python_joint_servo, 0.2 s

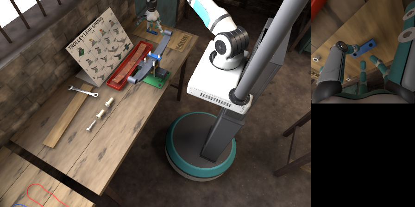R joints 32 70 58 0 52 59, 647 -365 896, 0 0 -100, -2 -100 0, 39, tips 0 -27 146, 113 -37 129, 16 22 147, -17 23 147, -111 -36 131. Torso joints 811. Base. Camera 34 795 1923, 24 -47 -85, -89 -45 0
arm.servo_j([0.557, 1.217, 1.009, 0.002, 0.915, 1.037])
arm.gripper.move(0.039)
arm.move_thumb(0.000, -0.027, 0.146)
arm.move_index(0.113, -0.037, 0.129)
arm.move_middle(0.016, 0.022, 0.147)
arm.move_ring(-0.017, 0.023, 0.147)
arm.move_little(-0.111, -0.036, 0.131)
torso.move(0.811)
base.move(0.000, 0.000, 0.000)

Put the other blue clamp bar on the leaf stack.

arm.servo_j([0.557, 1.227, 1.003, 0.002, 0.910, 1.037])
arm.move_index(0.112, -0.037, 0.129)
arm.move_little(-0.113, -0.036, 0.129)
base.move(0.000, 0.000, 0.001)
